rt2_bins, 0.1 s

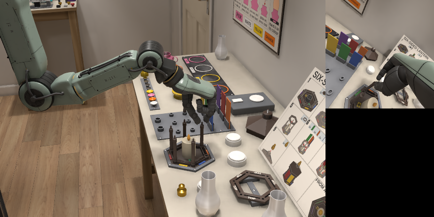R 550 -219 965, 10 -5 -99, 94 -33 11, 0, tips 19 43 148, 22 70 150, 8 52 78, -13 50 70. Base. Camera 19 -1108 1556, 36 80 -47, 90 -43 -3

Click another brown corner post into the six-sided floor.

0 130 135 132 128 129 128 244 128 126 128 128 129 128 128 128 130 128 128 130 128 128 128
